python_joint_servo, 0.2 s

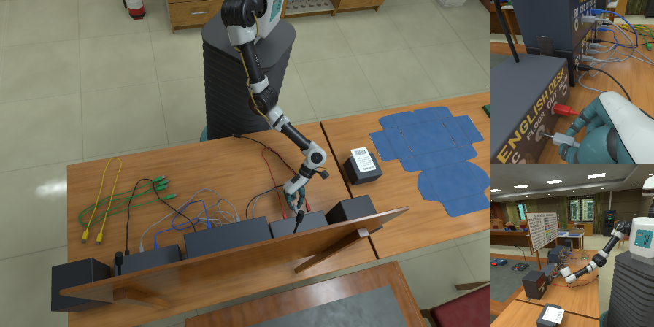R joints 27 11 50 -42 -78 151, 504 -496 55, 46 -42 -78, -68 -73 -1, 2, tips 17 34 124, 16 58 125, 7 45 62, -10 43 55, -22 42 50. Torso joints 433. Base. Camera 453 -997 1231, -17 42 -89, 86 51 8
arm.servo_j([0.470, 0.195, 0.865, -0.740, -1.370, 2.637])
arm.gripper.move(0.002)
arm.move_thumb(0.017, 0.034, 0.124)
arm.move_index(0.016, 0.058, 0.125)
arm.move_middle(0.007, 0.045, 0.062)
arm.move_ring(-0.010, 0.043, 0.055)
arm.move_little(-0.022, 0.042, 0.050)
torso.move(0.433)
base.move(0.000, 0.000, 0.000)

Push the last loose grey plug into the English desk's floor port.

arm.servo_j([0.476, 0.196, 0.853, -0.741, -1.365, 2.639])
arm.gripper.move(0.000)
arm.move_thumb(0.018, 0.049, 0.119)
arm.move_index(0.018, 0.042, 0.119)
arm.move_ring(-0.011, 0.043, 0.056)
